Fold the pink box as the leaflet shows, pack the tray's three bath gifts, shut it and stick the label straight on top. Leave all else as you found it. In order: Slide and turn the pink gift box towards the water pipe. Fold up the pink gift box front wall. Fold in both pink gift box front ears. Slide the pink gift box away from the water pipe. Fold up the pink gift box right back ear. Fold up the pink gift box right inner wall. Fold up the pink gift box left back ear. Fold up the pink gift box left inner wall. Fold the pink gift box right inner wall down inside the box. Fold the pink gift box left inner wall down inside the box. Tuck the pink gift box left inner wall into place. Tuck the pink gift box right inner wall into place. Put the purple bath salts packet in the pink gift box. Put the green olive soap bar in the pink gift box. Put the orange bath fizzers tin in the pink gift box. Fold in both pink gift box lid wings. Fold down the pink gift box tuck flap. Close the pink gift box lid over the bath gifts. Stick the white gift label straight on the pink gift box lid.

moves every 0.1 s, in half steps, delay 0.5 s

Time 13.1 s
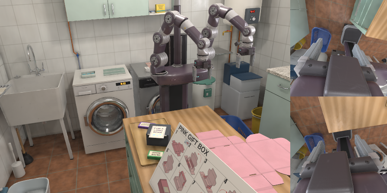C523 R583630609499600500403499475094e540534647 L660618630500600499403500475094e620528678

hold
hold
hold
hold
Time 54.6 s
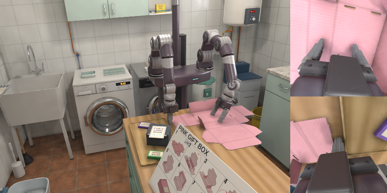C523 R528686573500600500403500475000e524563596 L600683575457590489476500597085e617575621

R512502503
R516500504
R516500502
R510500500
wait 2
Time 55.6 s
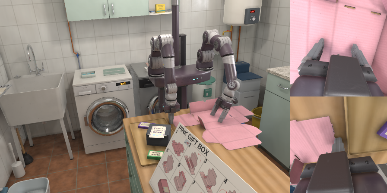C523 R530686574499600500403499475000e526563597 L600683575458590489476500597085e617575621

R520460503
R526460504
R530464505
R526472504
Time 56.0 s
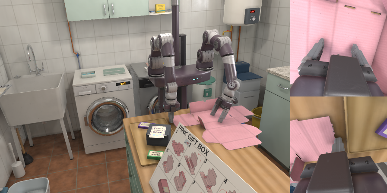C523 R530684574499600500403499475000e526561597 L600683575458590489476500597085e617575621

R499496498
R469522491
R465552490
R479570493
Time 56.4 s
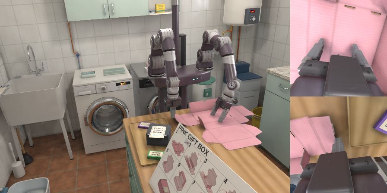C523 R533675575499600500403499476000e526555602 L600683575458590489476500597085e617575621

R500550498
R516512504500500500500
R523466506501500494500
R527436507503500488500
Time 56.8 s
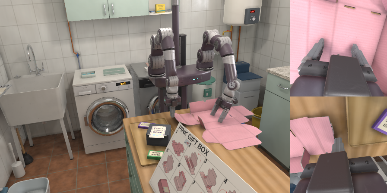C523 R531676574499600500403499476000e526554603 L600683575457590489476500597085e617575621

R539422509505500481500
R549418512506500477500
R556422514
R562428515500500498500
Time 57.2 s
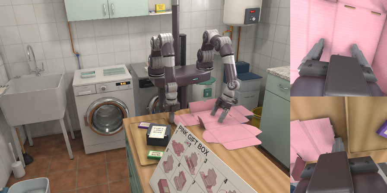C523 R531684574500600500403500476000e526561597 L600683575457590489476500597085e617575621

R570442517498500510500
R578456517496500516500
R586472519497500512500
R592484520
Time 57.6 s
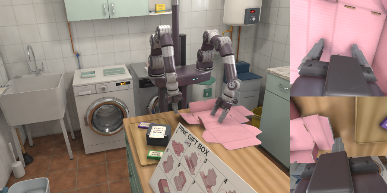C523 R539668576512599503404513476000e524551606 L600683575457590489476500597085e617575621

R596498521503500495500
R596510521505500489500
R594524521504500484500
R588534519505500481500
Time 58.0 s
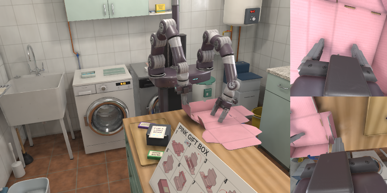C523 R553656580504600501403505476000e531543615 L600683575457590489476500597085e617575621

R572538516505500481500
R551536510504500484500
R528522505502500490500
hold
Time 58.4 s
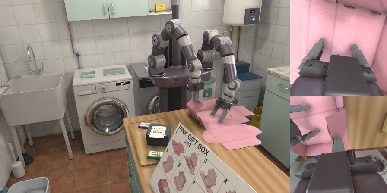C523 R572656584507600502403508476000e540545618 L600683575457590489476500597085e617575621

R504504499
hold
hold
hold
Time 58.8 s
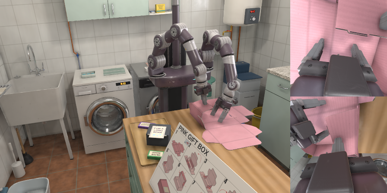C523 R585663588518598505405519477000e547550616 L600683575457590489476500597085e617575621

R471478493498500508500
R438456485496500517500
R409454478494500523500
R392464472494500525500
R390468469495500521500 L499512504
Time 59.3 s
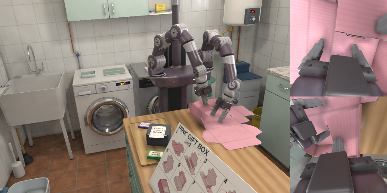C523 R586664588519598505405520477000e548551615 L600683575457590489476500597085e617575621

R397466473497500514500 L495508503
R422454481498500508500 L476506498
R447448489 L450506492
R470464495 L433506490
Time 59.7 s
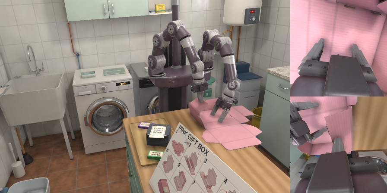C523 R575657585510599503403510476000e542546618 L600683575457590489476500597085e617575621

R488486499 L425506486
L422506483
L426506484
R498500500 L435508488
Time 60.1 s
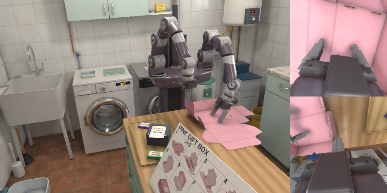C523 R555649580501600500403501476000e532540620 L599683575457590489476500597085e616575621

L448506494
L467506498
hold
L493506502
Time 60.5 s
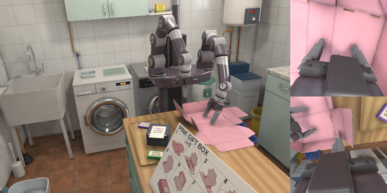C523 R552645579500600500403500476000e529537623 L585683572458590489476500597085e608575619

hold
hold
hold
R497498503
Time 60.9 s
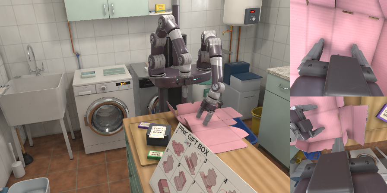C523 R552645579500600500403500476000e529538622 L575683569458590489476500597085e602576618

hold
hold
hold
R503502495500472500522 L498470501500498500500
R510504486500444500540 L504434501502492499478
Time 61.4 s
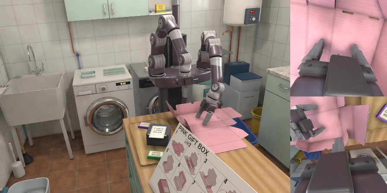C523 R552645579500600500403500476000e529538622 L575683569458590489476500597085e602576618

R514504485500430500540 L527422498509470496500
R514502485498430500533 L552438498516444492474
R514504485498430501500 L566460498519430488500
R514504483500432502506 L569478496522424487479
R514506483500432500500 L571488497522424485500
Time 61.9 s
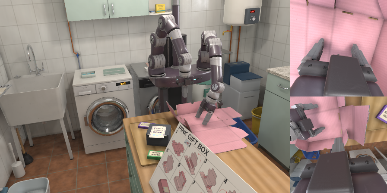C523 R552645578500600500405500469002e529538622 L575681570458590489475500597085e602575619

R512508482500430500506 L571492497522424485489
R512512484498430500500 L570492499522422485500
R512516484498430500505 L571492503522422485500
R512526484498430500500 L573492503522424485500
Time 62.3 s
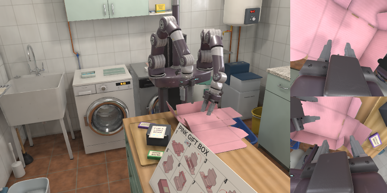C523 R555646575499600500432499427066e532540619 L583669569467593485444494583042e604563623

R512542484500434500500 L578496502522426485491
R509574490500454500500 L582508503517434488500
R505598495498476500500 L585522506515448489500
R502594500498492500500 L574528508508470494500
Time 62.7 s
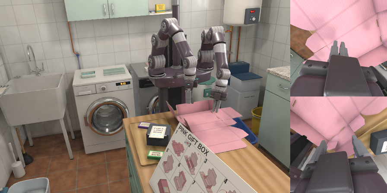C523 R557648571499600500476500403078e534542616 L598667568484598487409490540009e606558622

R500572502 L556528507503490497500
R499540504 L529516507
hold
R498498501
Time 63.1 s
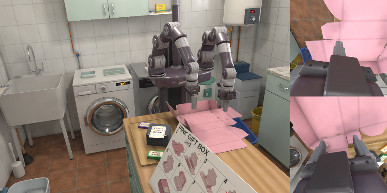C523 R560657567500600500520500402083e537549609 L613667568497600497401497489000e611560619

hold
L500500502
hold
R505512503 L509512504497500514500
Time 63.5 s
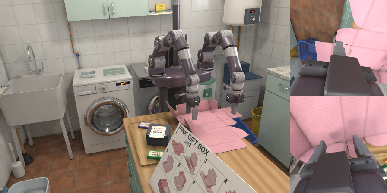C523 R560673567500600500524500403083e541558603 L625672569500600501403500476000e616564616

R514534503500498500500 L523534506491498537500
R519546505 L534556506487498554500
R521544505 L532568504484498558500
R516534504500500500500 L515568499487498544500
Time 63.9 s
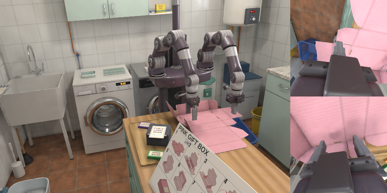C523 R560673567500600499524499403083e541558603 L625672569500600500403500476000e616564616

R505522503 L489560495490498522500
R498512501 L476540496
R496506501 L482518500498500500500
R496506501
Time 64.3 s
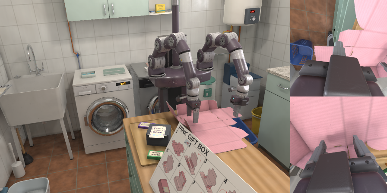C523 R562678568500600500525500403083e544563601 L628677570484599497404483476000e627571615

R500510502
R500510502
hold
hold
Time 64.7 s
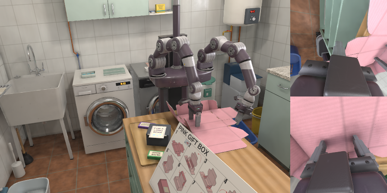C523 R565685568499600500525500403083e546567599 L630692569459591490412458477000e635584614

R500512502 L488488497
R500516502 L481478495500500498500
R500518502 L483470496501500494500
R500520502 L484466496505500489500
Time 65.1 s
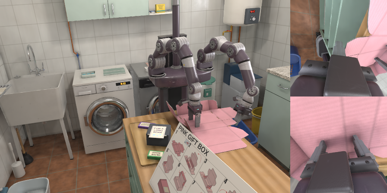C523 R564685568499600500525500403083e546568598 L629692569459591489412458477000e635585613

L481460495507500481500
L475454494507500473500
L469452492508500467500
L465454491510500467500
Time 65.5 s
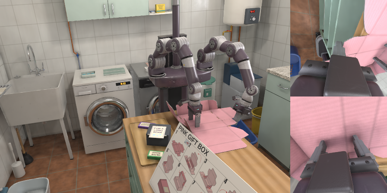C523 R564685568499600500525500403083e546568598 L627690569460591489412459477000e634583613

L462458489510500467500
L460462488507500471500
L452470486505500479500
L444480484503500488500
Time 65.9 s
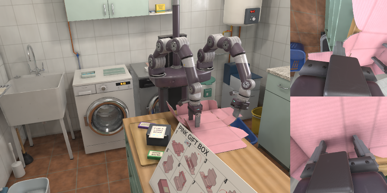C523 R564686568499600500525500403083e546568598 L625681568473596493407472476000e627573614

L440496483
L442510484
L449520488
L459522490
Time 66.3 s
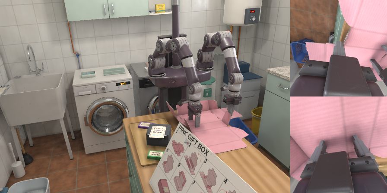C523 R564686568499600500525501403083e546568598 L617673566495600499403495475000e614565614

L475514494
hold
hold
hold
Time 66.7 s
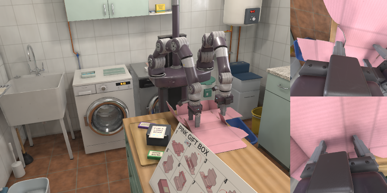C523 R564686568500600500525500403083e546568598 L605671563501600500403501475000e605566613

hold
L500500498
L501502496
hold
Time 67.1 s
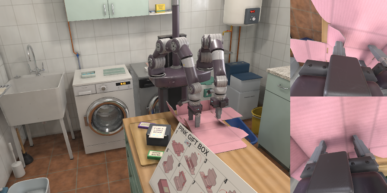C523 R564686568500600500525500403083e546568598 L600674562500600500403500475000e602568611

hold
hold
L533480508
L568458518
L587446531
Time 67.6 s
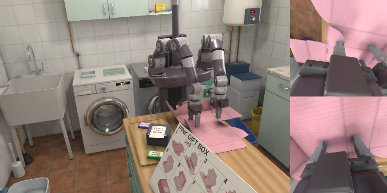C523 R564686568500600500525500403083e546568598 L600674562500600500403500475000e602569611

L593448541
L598466555
L599490567
L589512581
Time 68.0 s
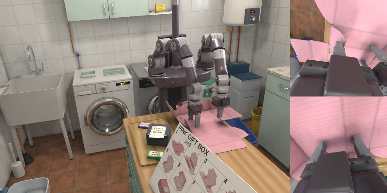C523 R564686568500600500525501403083e546568598 L604672562500600500403500475000e603567612

L577526591
L562534593
L551534588
L540530573
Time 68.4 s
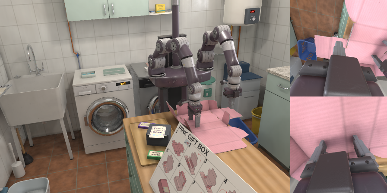C523 R564686568500600500525501403083e546568598 L624663572500600499403500475000e614558620

L529524557
L515514532
hold
hold
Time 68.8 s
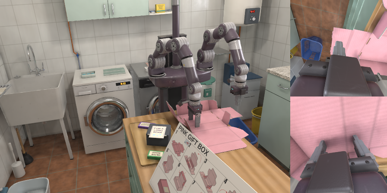C523 R564686568499600500525501403083e546568598 L639669590500600499403500475000e623555627

hold
L508524502496500526500
L514548503490500551500
L513564499485500560500
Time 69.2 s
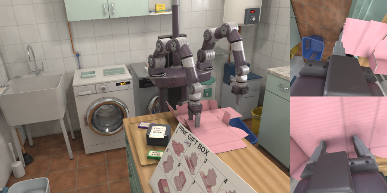C523 R564686568499600500525500403083e546568598 L644673600500600499403500475000e628555631

L503566495485500554500
L487562493490500533500
L477552492495498513500
L481532495
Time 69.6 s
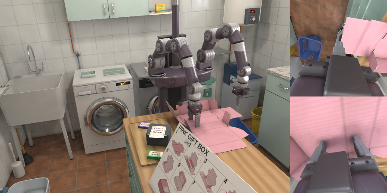C523 R564686568500600500525500403083e546568598 L645676601489599498404489475000e631557630

hold
hold
hold
L489490495
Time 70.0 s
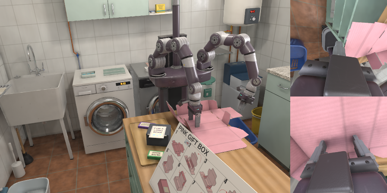C523 R564686568499600500525500403083e546568598 L645689600459591491412458478000e648574629

L479478493500500498500
L483470496501500496500
L486462497501500494500
L481446495502500490500
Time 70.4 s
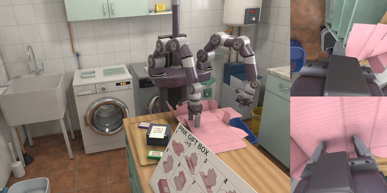C523 R564686568499600500525500403083e546568598 L643692600459591490412458477000e648577628

L473430493505500487500
L465422492507500481500
L459422490508500477500
L452424486506500475500
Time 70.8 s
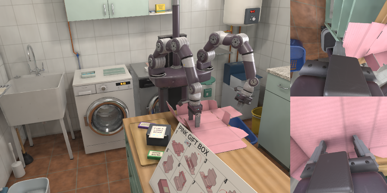C523 R564686568499600500525501403083e546568598 L641687599461592490411460477000e645573628

L446428485506500475500
L438436483506500475500
L431448481508500475500
L419464476504500483500
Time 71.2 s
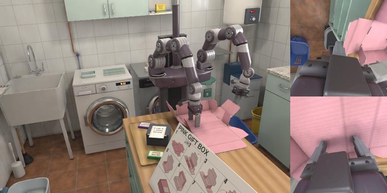C523 R564686568499600500525501403083e546568598 L636672598472596493407471476000e636559631

L412480474
L408496473499500504500
L406510473499500512500
L405524475498500518500
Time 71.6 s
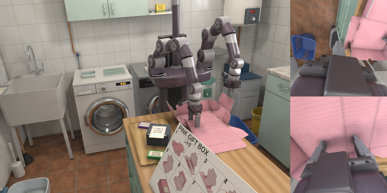C523 R564686568499600500525501403083e546568598 L624658595491600498404490475000e620546635

L411534476495500519500
L429538481495500519500
L448534485496500517500
L471520491
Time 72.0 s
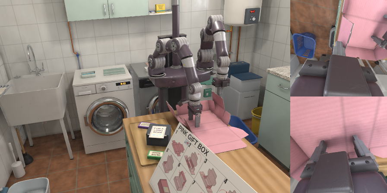C523 R564686568499600500525500403083e546568598 L606655590495600499403495475000e608543635

hold
hold
hold
hold
